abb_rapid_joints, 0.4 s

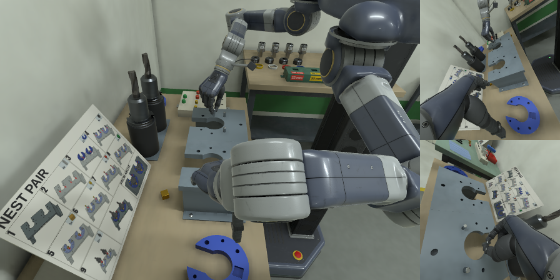R joints 38 77 -100 118 54 -56 35, 384 -5 184, 0 0 -100, 60 80 0, 0, tips 15 35 124, 16 56 125, 6 45 64, -10 41 58, -22 41 52. L joints 90 75 -63 74 107 -109 -80, 351 481 285, 0 0 -100, -34 94 0, 96, tips 15 12 123, 21 -106 124, 4 -106 125, -13 -107 122, -28 -104 102. Torso joints 623. Base. Camera 379 738 656, 1 -77 -64, -100 -5 3
T_ROB_R: MoveAbsJ [37.7,77.2,-99.8,117.8,53.7,-55.8,35.2], vmax, fine, tool0;
T_ROB_R: g_MoveTo 0.1;
T_ROB_R: Set_thumb [15.3,35.1,124.1];
T_ROB_R: Set_index [16.4,55.7,125.3];
T_ROB_R: Set_middle [6.1,44.8,64.1];
T_ROB_R: Set_ring [-10.4,41.5,58.0];
T_ROB_R: Set_little [-21.6,41.2,52.3];
T_ROB_L: MoveAbsJ [90.0,75.4,-63.0,74.3,106.7,-108.5,-79.6], vmax, fine, tool0;
T_ROB_L: g_MoveTo 96.0;
T_ROB_L: Set_thumb [15.1,12.0,123.1];
T_ROB_L: Set_index [21.1,-105.7,124.2];
T_ROB_L: Set_middle [4.0,-106.2,125.3];
T_ROB_L: Set_ring [-12.5,-106.9,121.5];
T_ROB_L: Set_little [-28.1,-104.4,102.2];
Set_torso [622.6];
Set_base [0.0,0.0,0.0];

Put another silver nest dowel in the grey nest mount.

T_ROB_R: MoveAbsJ [15.2,74.2,-95.7,111.2,45.0,-65.4,51.4], vmax, fine, tool0;
T_ROB_R: g_MoveTo 0.0;
T_ROB_R: Set_thumb [15.8,40.6,122.7];
T_ROB_R: Set_index [16.8,49.8,123.1];
T_ROB_R: Set_middle [6.0,44.7,63.9];
T_ROB_R: Set_ring [-10.6,41.6,57.8];
T_ROB_R: Set_little [-21.0,40.4,53.0];
T_ROB_L: MoveAbsJ [90.1,75.4,-62.9,74.4,106.7,-108.5,-79.6], vmax, fine, tool0;
Set_base [0.1,0.1,0.0];
